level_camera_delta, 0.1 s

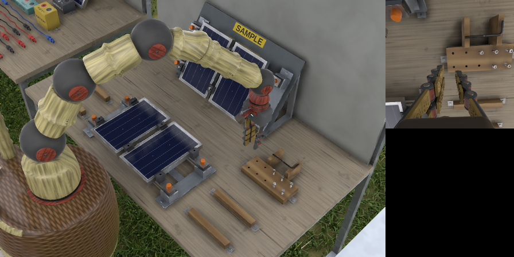R 207 1330 1190, -2 100 0, 66 1 -75, 22. Base. Camera 1475, 0 73 69, 100 0 0

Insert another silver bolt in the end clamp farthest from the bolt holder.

R552504469500499499500 B500500500
